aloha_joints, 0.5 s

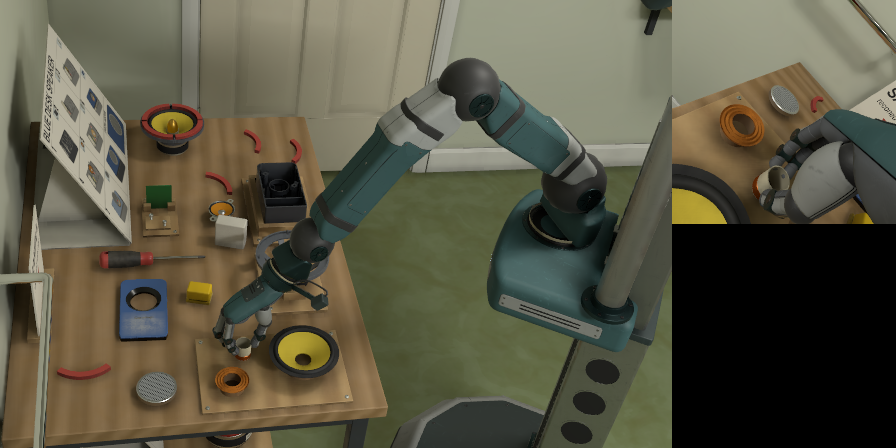R joints -41 43 102 -2 0, 505 414 34, 0 0 -100, 75 66 0, 21, tips 15 28 124, 24 64 125, 6 64 125. Torso joints 613. Base. Camera 38 1463 1278, 23 -74 -64, -92 -38 10
[-0.724, 0.754, 1.777, -0.036, 0.003, 0.22, 0.015, 0.028, 0.124, 0.024, 0.064, 0.125, 0.006, 0.064, 0.125, 0.613, 0.000, 0.000, 0.000]

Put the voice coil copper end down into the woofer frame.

[-0.715, 0.589, 1.807, 0.096, 0.007, 0.06, 0.016, 0.043, 0.120, 0.023, 0.056, 0.123, 0.006, 0.057, 0.123, 0.613, 0.000, 0.000, 0.001]
